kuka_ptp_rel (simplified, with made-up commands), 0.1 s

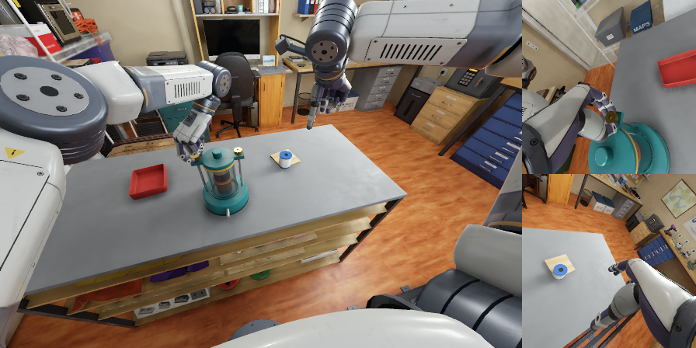R joints 139 47 -122 107 85 -94 99, 536 -300 332, 0 0 -100, 65 -76 0, 96, tips 15 -12 123, 24 105 124, 6 106 125, -10 40 66, -21 39 60. L joints 111 -6 -127 47 123 -115 165, 588 67 227, 0 1 -100, 56 -83 0, 17, tips 15 -31 124, 24 -62 125, 5 -63 125, -10 -43 56, -22 -41 51. Torso joints 675. Base. Camera 129 -21 569, 68 -18 -71, -26 -97 0

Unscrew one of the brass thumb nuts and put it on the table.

L: PTP_REL {A1 0.30, A2 0.16, A3 0.11, A4 0.48, A5 -0.11, A6 0.12, A7 -0.07}
L: GRIP(1.8)
L: SET_thumb({thumb_x -1.8, thumb_y 10.9, thumb_z 5.1})
L: SET_index({index_x 1.4, index_y -6.1, index_z 2.4})
L: SET_middle({middle_x -0.1, middle_y -5.6, middle_z 1.9})
